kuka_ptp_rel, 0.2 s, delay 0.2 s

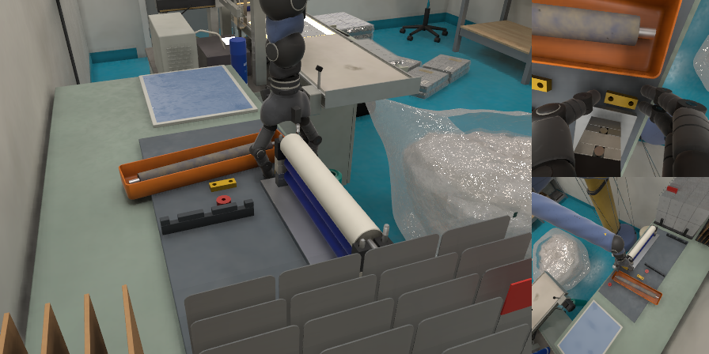R joints 89 80 -122 95 -58 -3 -77, 552 -722 894, -1 0 -100, -100 -2 1, 66, tips 0 -45 176, 15 43 178, -15 43 178. Torso joints 904. Base. Camera 1008 55 1442, -39 -74 -54, -88 47 -2

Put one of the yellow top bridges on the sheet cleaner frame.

GRIP(50.5)
SET_thumb({thumb_x 0.0, thumb_y -0.4, thumb_z -0.8})
SET_index({index_x 0.0, index_y 2.8, index_z -0.9})
SET_middle({middle_x 0.0, middle_y 1.8, middle_z -0.9})
